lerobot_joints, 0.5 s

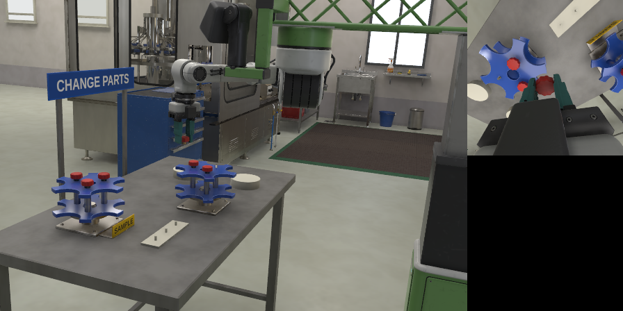R joints 76 90 -90 128 90 -90 -97, 741 -153 266, 0 0 -100, 51 86 0, 33. Torso joints 537. Base. Camera 60 1253 604, 33 -91 -24, -94 -35 5
{"j1.pos": 75.7, "j2.pos": 90.3, "j3.pos": -89.7, "j4.pos": 127.9, "j5.pos": 90.5, "j6.pos": -90.0, "j7.pos": -97.1, "grip.pos": 35, "t1.pos": 536.9, "forward.pos": 0.0, "left.pos": 0.0, "turn_left.pos": 0.0}

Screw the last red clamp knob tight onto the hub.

{"j1.pos": 89.5, "j2.pos": 90.1, "j3.pos": -93.2, "j4.pos": 125.6, "j5.pos": 87.9, "j6.pos": -87.3, "j7.pos": -140.4, "grip.pos": 0, "t1.pos": 525.7, "forward.pos": 0.0, "left.pos": 0.0, "turn_left.pos": 0.0}
